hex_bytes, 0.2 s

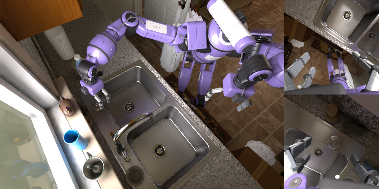R -257 841 425, -5 99 -12, -80 3 60, 128. L 373 654 319, 0 100 0, -98 0 18, 128. Camera 1108, 1 88 48, 100 -1 0

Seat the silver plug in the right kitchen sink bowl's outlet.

8948629207B283987C0018017FF800800800800000
